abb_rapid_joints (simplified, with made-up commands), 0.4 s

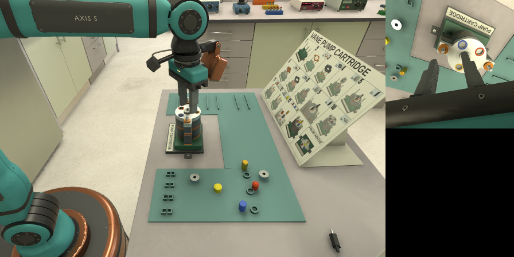R joints -13 -5 100 0 85 -22, 590 126 151, 0 0 -100, -58 82 0, 38. Camera 609 -406 496, -1 78 -63, 100 0 -1
MoveAbsJ [-13.4,-5.1,100.4,0.0,84.7,-21.9], v10, fine, tool0;
g_MoveTo 38.3;

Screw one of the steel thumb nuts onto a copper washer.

MoveAbsJ [-3.0,-5.2,104.1,0.2,81.2,-51.1], v300, fine, tool0;
